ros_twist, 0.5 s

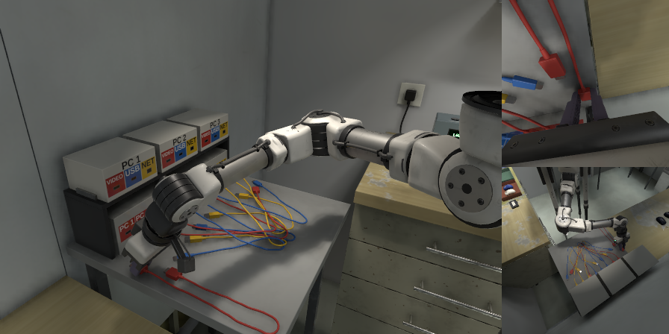R 753 228 21, 49 10 -87, -20 98 0, 20. Base. Camera 250 507 502, 56 -71 -43, -77 -63 3

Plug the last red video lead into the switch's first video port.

twist: {linear: {x: 0.044, y: -0.066, z: 0.052}, angular: {x: 0.00, y: 0.00, z: 0.00}}
gripper: {position: 0.000}
cmd_vel: {linear: {x: 0.000, y: 0.000}, angular: {z: 0.000}}
